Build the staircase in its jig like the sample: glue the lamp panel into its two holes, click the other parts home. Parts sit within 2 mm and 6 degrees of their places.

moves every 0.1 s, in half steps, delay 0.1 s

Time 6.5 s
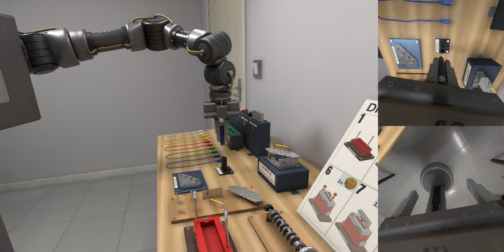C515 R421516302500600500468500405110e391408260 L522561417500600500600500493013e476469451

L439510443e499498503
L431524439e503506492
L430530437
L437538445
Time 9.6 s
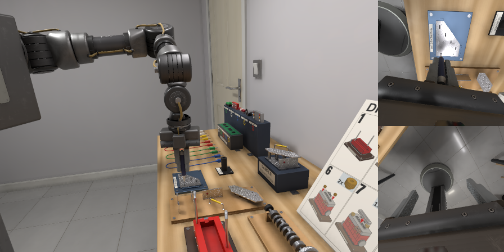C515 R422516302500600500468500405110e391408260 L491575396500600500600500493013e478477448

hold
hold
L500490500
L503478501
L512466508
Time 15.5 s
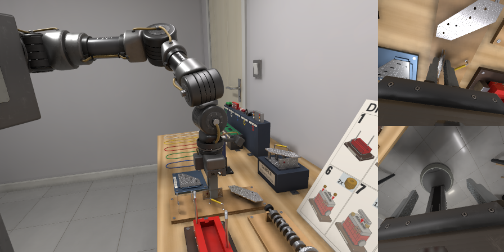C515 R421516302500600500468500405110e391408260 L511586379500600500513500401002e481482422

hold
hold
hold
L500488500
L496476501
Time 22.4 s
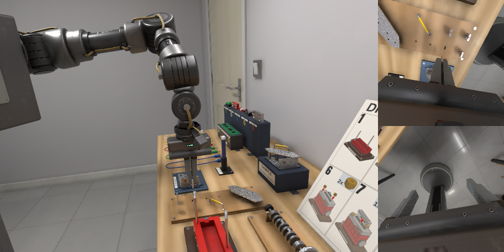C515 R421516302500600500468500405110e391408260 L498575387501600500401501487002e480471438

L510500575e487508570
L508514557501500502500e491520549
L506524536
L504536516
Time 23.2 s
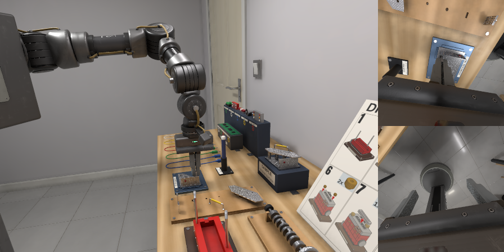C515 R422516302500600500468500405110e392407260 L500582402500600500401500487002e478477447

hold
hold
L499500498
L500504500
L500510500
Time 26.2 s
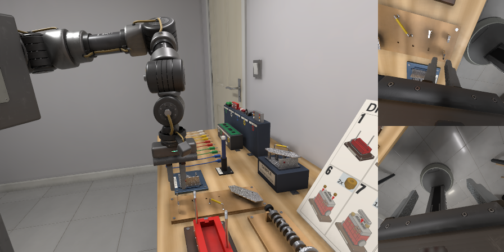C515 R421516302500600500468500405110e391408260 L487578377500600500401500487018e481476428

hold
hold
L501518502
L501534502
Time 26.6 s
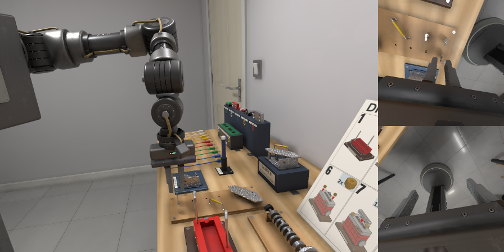C515 R421516302500600500468500405110e391408260 L486579377500600500401500487018e481477428

L501534502
L502520499500500500482
L500510500
hold
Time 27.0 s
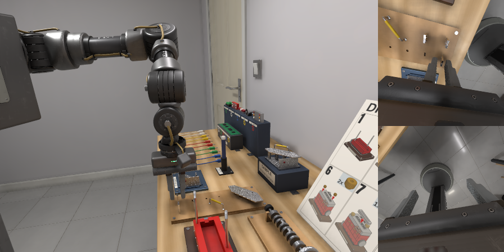C515 R422516302500600500468500405110e391408260 L487585377500600500401500487014e481481427

hold
hold
hold
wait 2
L500488500
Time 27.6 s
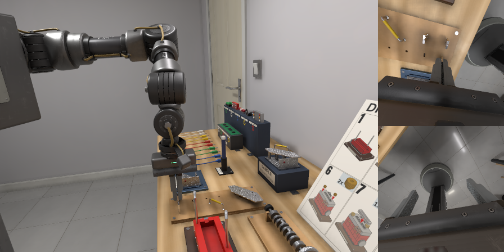C515 R421516302500600500468500405110e391408260 L487585377500600500401500487002e481481427

L501474504
L506458521
L513452544
L523458575
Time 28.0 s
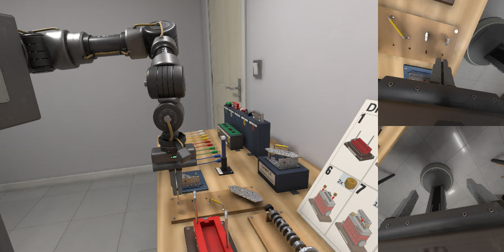C515 R421516302500600500468500405110e391408260 L487579380500600500401500487002e481476433

L531470595
L533486599
L529500590e481492572
L522514567e486500551
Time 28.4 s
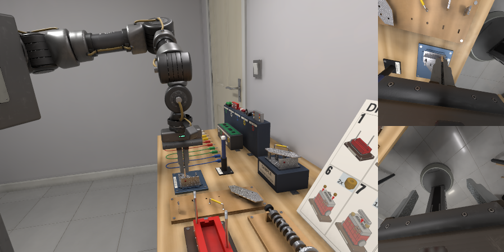C515 R421516302500600500468500405110e391408260 L493574398500600500401500487002e477473450

L512524542e492510529
L505536519
L502542506
L501530502e501528504
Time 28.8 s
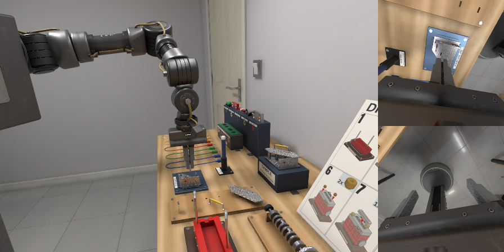C515 R421516302500600500468500405110e391408260 L496579406500600500401500487002e477476452

L500512500e500516504
hold
hold
hold
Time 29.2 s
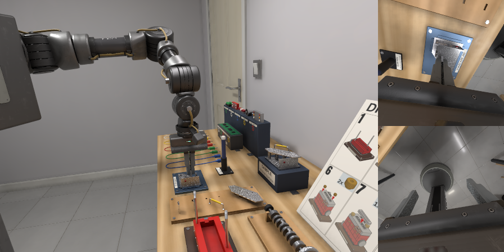C515 R421516302500600500468500405110e391408260 L496582406500600500401500487002e476478453

hold
L502502499
L502506499
L500510500
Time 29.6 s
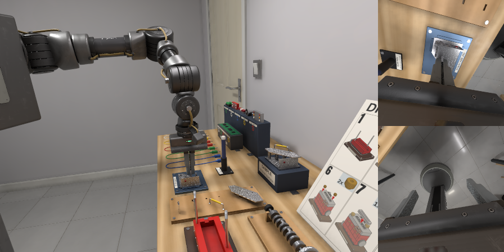C515 R421516302500600500468500405110e391408260 L496582406500600500401500487002e477479453

L500514500
L500514500
L500516500
L500514500
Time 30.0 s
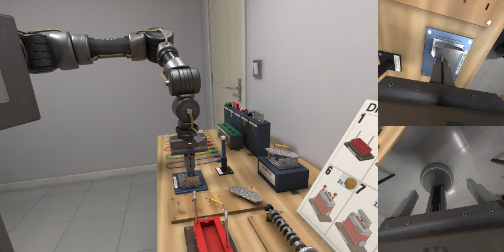C515 R421516302500600500468500405110e391408260 L496584406500600500401500487002e477480452

hold
hold
L500506500
L500502500498500501516
L500500500
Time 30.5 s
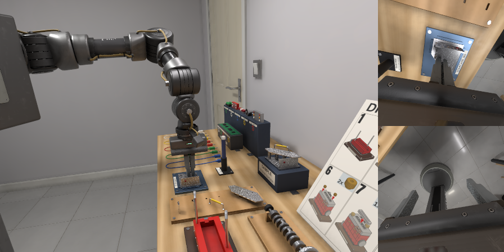C515 R421516302500600500468500405110e391408260 L496584406500600500401500487005e477480453

hold
hold
L500494500
L500476500
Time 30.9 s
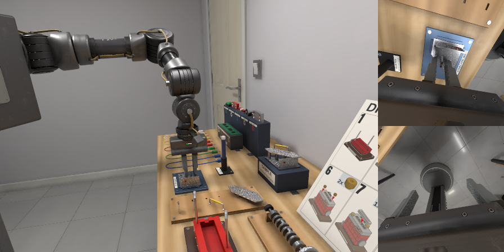C515 R421516302500600500468500405110e391408260 L496584406500600499401500487018e476480453

L500458496
L500462474
L502480450
L503492426
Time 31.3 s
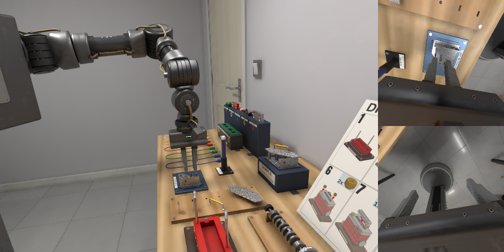C515 R421516302500600500468500405110e391408260 L496577401500600499401500487018e477476450

L505494410
L504498402
L503500404e513502409
L502504413
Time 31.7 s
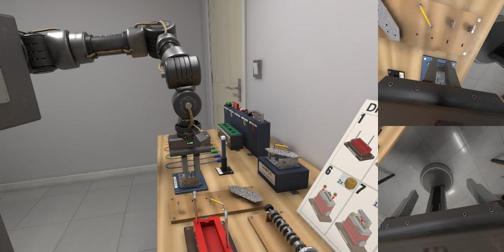C515 R422516302500600500468500405110e391408260 L497577382500600500401500487018e481477433

L502506424
L502510439
L503508458
L500506478
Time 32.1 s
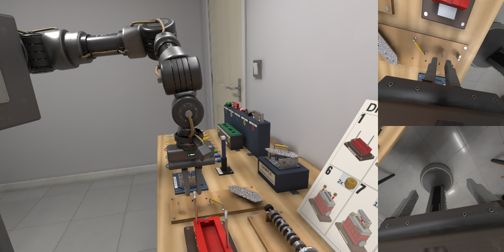C515 R421516302500600500468500405110e391408260 L498578369500600500401500487018e481479420

L500502494
hold
hold
hold
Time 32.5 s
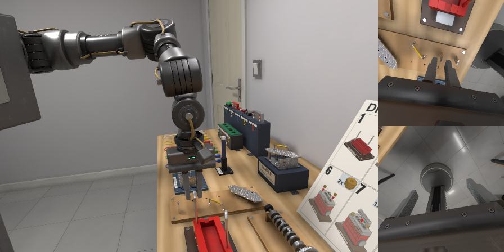C515 R421516302500600500468500405110e391408260 L498579368500600499401500487018e481479419

L500516500
L500532500502500499500
L500534500
L500520500
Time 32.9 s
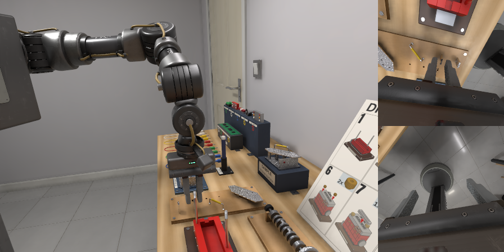C515 R421516302500600500468500405110e391408260 L498583368500600500401500487018e481482418

hold
hold
hold
L500500500500500500482
L500502500
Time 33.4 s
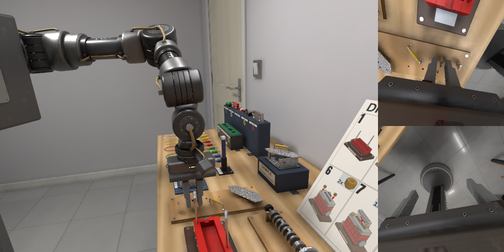C515 R421516302500600500468500405110e391408260 L498584368500600500401500487018e481483418

hold
hold
L500500500
hold
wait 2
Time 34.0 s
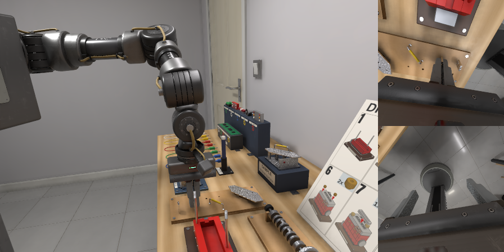C515 R421516302500600500468500405110e391408260 L498585368500600500401500487002e481483418

L500488500
L500474504
L496460523
L492456546
L490458577
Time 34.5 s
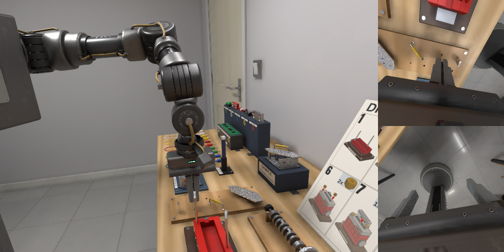C515 R421516302500600500468500405110e391408260 L497579371501600500401501487002e481478423

L485466598
L483480610e485476605
L484492612e479484605
L485502603e477494593
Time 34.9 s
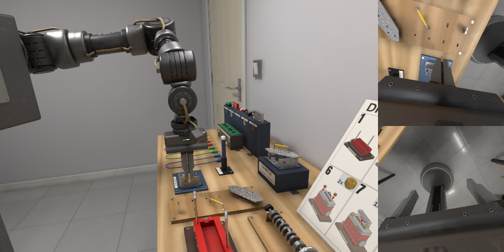C515 R421516302500600500468500405110e391408260 L494573391501600500401501487002e478473445

L486506589
L490512568
L494524545
L497536520
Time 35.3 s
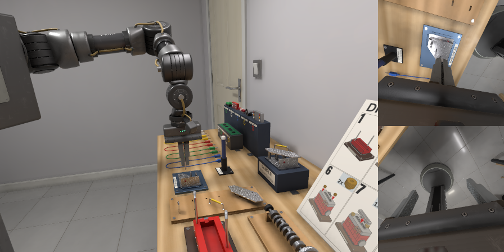C515 R421516302500600500468500405110e391408260 L492575408500600500401500487002e474475458

L500542506
L500530500
hold
hold
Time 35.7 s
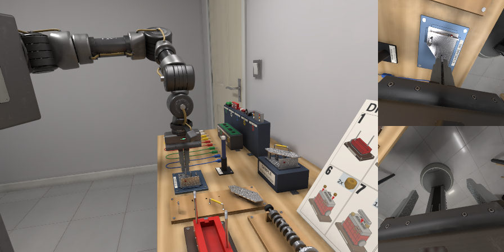C515 R422516302500600500468500405110e391408260 L492582410500600500401500487002e475479458

hold
hold
L499504498
L501508497
